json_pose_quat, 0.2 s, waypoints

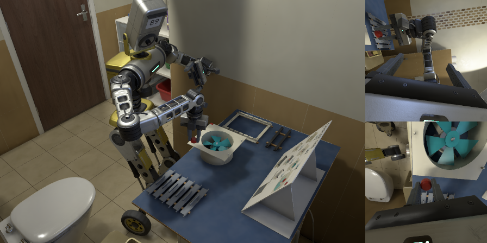R 393 -233 979, 0 -1 -100, 100 3 0, 27. L 318 -64 1164, -1 -100 2, -34 2 94, 110. Base. Camera 721 -1214 1810, -29 76 -58, 94 35 -1
{"right": {"position": [0.393, -0.233, 0.979], "rotation": [0.003, 0.698, 0.717, -0.003], "gripper": 0.027}, "left": {"position": [0.318, -0.064, 1.164], "rotation": [0.705, 0.688, -0.126, 0.119], "gripper": 0.110}, "base": [0.000, 0.000, 0.000]}

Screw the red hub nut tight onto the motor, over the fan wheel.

{"right": {"position": [0.409, -0.217, 0.976], "rotation": [0.004, 0.636, 0.772, -0.003], "gripper": 0.023}, "left": {"position": [0.320, -0.062, 1.164], "rotation": [0.706, 0.687, -0.125, 0.118]}, "base": [0.000, 0.000, -0.001]}
